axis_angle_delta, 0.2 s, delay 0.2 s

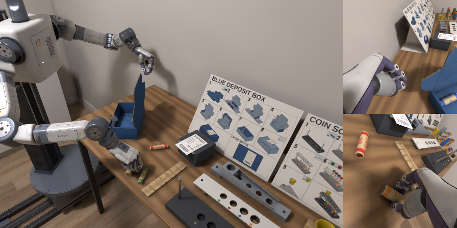R 650 -413 798, 0 0 -100, 100 -8 0, 21, tips 15 26 124, 24 63 126, 6 63 126, -10 41 66, -21 39 59. L 608 90 975, 8 -50 -86, -100 -2 -8, 0, tips 16 -43 124, 23 -53 125, 6 -51 125, -10 -41 61, -21 -40 55. Base. Camera 914 -1066 1553, -12 80 -58, 99 15 0

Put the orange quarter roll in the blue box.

right position: 0.0 0.0 1.5; gripper: 0.5; thumb: 0.2 2.1 -0.6; index: -0.1 -1.1 -0.4; middle: 0.0 -1.1 -0.4; ring: -0.1 0.0 -0.5; little: 0.1 0.1 -0.5
left position: 0.0 0.0 0.0; thumb: 0.0 -0.4 -0.2; index: 0.0 0.1 -0.1; middle: 0.0 0.2 -0.1; ring: 0.0 0.0 0.0; little: 0.1 0.0 0.1
base: 0.0 0.0 0.0
